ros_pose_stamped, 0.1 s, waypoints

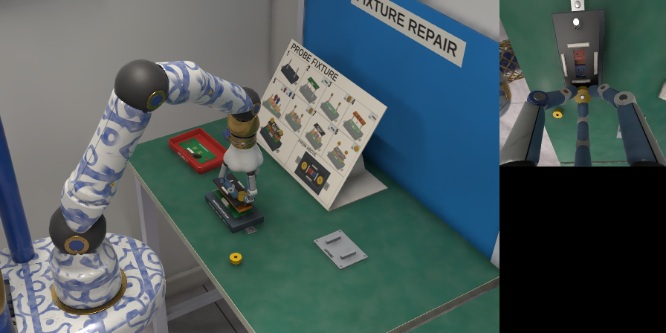R 461 116 91, -1 0 -100, 90 -44 -1, 20, tips 0 -18 146, 15 9 146, -16 10 146. Base. Camera -8 -1093 1131, 30 75 -60, 93 -37 0
pose: {position: {x: 0.4608, y: 0.1157, z: 0.0913}, orientation: {x: -0.847, y: -0.531, z: 0.003, w: 0.004}}
gripper: {position: 0.0200}
thumb: {thumb_x: 0.0000, thumb_y: -0.0179, thumb_z: 0.1460}
index: {index_x: 0.0154, index_y: 0.0091, index_z: 0.1462}
middle: {middle_x: -0.0156, middle_y: 0.0095, middle_z: 0.1459}
base: {forward: 0.0000, left: 0.0000, turn_left: 0.000}

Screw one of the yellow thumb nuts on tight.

pose: {position: {x: 0.4608, y: 0.1157, z: 0.0911}, orientation: {x: -0.954, y: -0.301, z: 0.003, w: 0.004}}
gripper: {position: 0.0060}
thumb: {thumb_x: 0.0000, thumb_y: 0.0037, thumb_z: 0.1338}
index: {index_x: -0.0123, index_y: -0.0075, index_z: 0.1264}
middle: {middle_x: 0.0098, middle_y: -0.0065, middle_z: 0.1277}
base: {forward: 0.0004, left: 0.0003, turn_left: 0.000}
